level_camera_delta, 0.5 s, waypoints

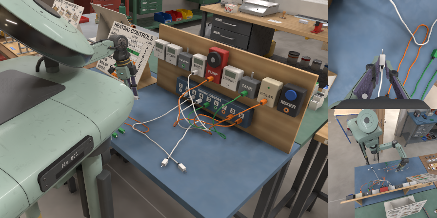R -115 631 1143, 24 97 -8, -29 0 -96, 14. Base. Camera 1558, 3 52 85, 100 -5 0

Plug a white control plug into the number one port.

R614484516501417500486 B500500500
